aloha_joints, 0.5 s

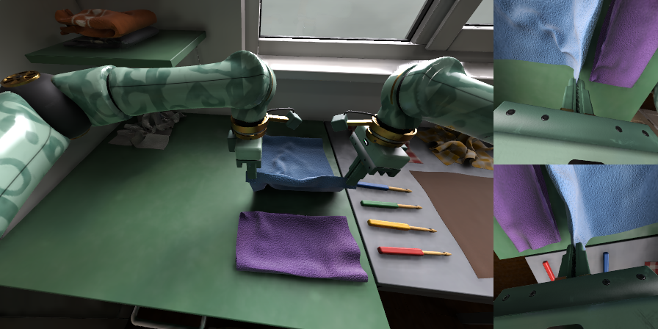R joints 104 51 -80 112 135 -118 12, 497 -220 870, -5 6 -100, 100 0 -5, 3. L joints 111 18 -88 99 132 -109 26, 494 16 872, -4 -6 -100, -100 1 4, 2. Torso joints 169. Base. Head 5 48. Camera 226 7 1198, 67 6 -74, 9 -100 0
[1.933, 0.310, -1.537, 1.726, 2.300, -1.895, 0.453, 0.02, 1.814, 0.896, -1.394, 1.963, 2.358, -2.068, 0.202, 0.03, 0.169, 0.000, 0.000, 0.000, 0.086, 0.836]

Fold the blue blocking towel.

[1.851, 0.219, -1.536, 1.370, 2.398, -1.975, 0.234, 0.00, 1.772, 0.746, -1.431, 1.620, 2.428, -2.136, 0.055, 0.05, 0.169, 0.000, 0.000, 0.000, 0.085, 0.836]
